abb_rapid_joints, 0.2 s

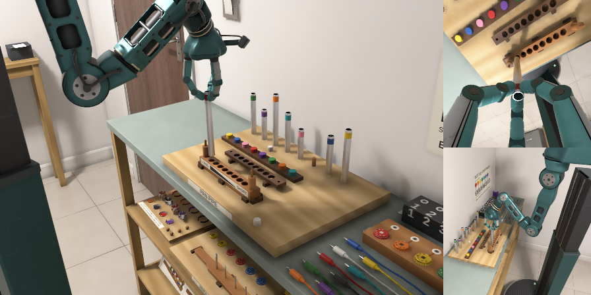R joints 31 0 131 27 -98 148, 370 -116 233, 0 0 -100, -97 -23 0, 8, tips 0 -11 151, 12 7 151, -11 7 151. Torso joints 845. Base. Camera -360 -800 573, 67 60 -44, 65 -76 -5
MoveAbsJ [30.7,0.1,130.9,26.7,-98.5,148.0], vmax, fine, tool0;
g_MoveTo 8.3;
Set_thumb [0.0,-10.9,150.7];
Set_index [11.5,6.6,150.9];
Set_middle [-11.4,6.6,150.8];
Set_torso [845.0];
Set_base [0.0,0.0,0.0];

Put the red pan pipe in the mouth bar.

MoveAbsJ [31.0,-0.4,130.4,26.8,-97.7,147.4], vmax, fine, tool0;
g_MoveTo 37.6;
Set_thumb [0.0,20.4,127.4];
Set_index [-26.3,-15.2,114.2];
Set_middle [26.4,-15.3,114.2];
